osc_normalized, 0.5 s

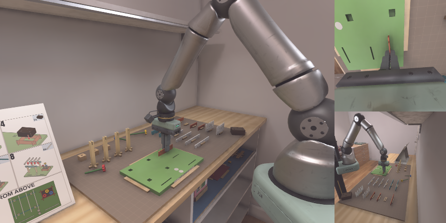R 345 -347 841, 0 0 -100, 67 -74 0, 2. Base. Camera 455 385 1202, -15 -95 -27, -99 16 0

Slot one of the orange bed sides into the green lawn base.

[0.000, 0.000, 0.000, 0.000, 0.000, 0.000, 0.60, 0.000, 0.000, 0.000]
